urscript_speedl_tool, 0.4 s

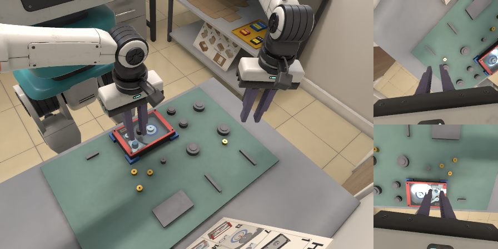R -81 548 404, 1 100 0, -84 1 -54, 22. L 208 498 436, 0 100 0, -100 0 -5, 24. Base. Camera 634, 7 78 62, 100 -9 0

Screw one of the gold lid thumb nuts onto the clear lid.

speedl(in_tool([0.119, 0.084, 0.032, 0.00, -0.01, -0.67]), a=5) # right
rq_move(205) # right
speedl(in_tool([0.000, 0.000, 0.000, 0.00, 0.00, 0.00]), a=5) # left
rq_move(208) # left
set_base([0.000, 0.000, 0.000])
